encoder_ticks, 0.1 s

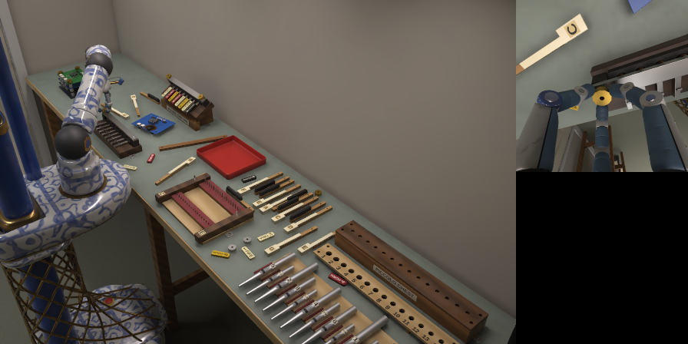R joints -44 62 40 57 -36 72 -144, 354 537 87, 0 0 -100, -74 -67 0, 23, tips 0 -20 147, 17 10 146, -17 10 146. Torso joints 579. Base. Camera -298 -1533 1153, 48 67 -57, 81 -59 -2
1552,2755,2502,2696,1633,2863,411,23,0,-20,147,17,10,146,-17,10,146,579,0,0,2048

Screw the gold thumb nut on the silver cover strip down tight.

1529,2741,2450,2698,1677,2850,674,7,0,-14,144,9,6,142,-9,5,142,579,0,0,2048
